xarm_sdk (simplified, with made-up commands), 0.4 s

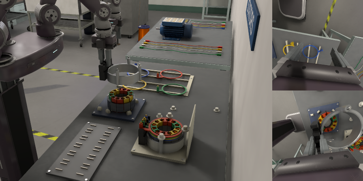R 413 42 221, 0 -1 -100, 100 0 0, 19. L 294 476 189, 0 0 -100, 0 100 0, 94. Base. Camera 888 -1038 687, -26 85 -46, 96 29 -1
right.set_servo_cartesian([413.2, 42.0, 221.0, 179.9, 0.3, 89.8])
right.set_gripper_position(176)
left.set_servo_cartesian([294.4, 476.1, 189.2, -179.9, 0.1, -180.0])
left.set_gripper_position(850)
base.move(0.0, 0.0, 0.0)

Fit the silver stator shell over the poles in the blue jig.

right.set_servo_cartesian([415.1, 40.9, 222.4, 179.6, 0.3, 89.8])
right.set_gripper_position(1)
left.set_servo_cartesian([295.7, 474.8, 189.4, -180.0, 0.0, -180.0])
base.move(-23.5, 15.5, 0.0)
